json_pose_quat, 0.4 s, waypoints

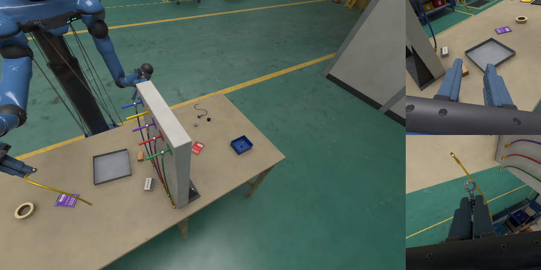R 692 -490 434, 51 32 -80, 13 89 44, 9. L 492 99 270, 43 -85 -30, -89 -34 -32, 34. Base. Camera 1290 -397 1022, -32 54 -78, 80 60 8
{"right": {"position": [0.692, -0.490, 0.434], "rotation": [0.243, 0.122, 0.941, 0.200], "gripper": 0.009}, "left": {"position": [0.492, 0.099, 0.270], "rotation": [0.219, 0.607, -0.531, 0.549], "gripper": 0.034}, "base": [0.000, 0.000, 0.000]}

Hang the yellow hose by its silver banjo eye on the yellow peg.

{"right": {"position": [0.723, -0.417, 0.438], "rotation": [0.103, 0.289, 0.874, 0.376], "gripper": 0.000}}
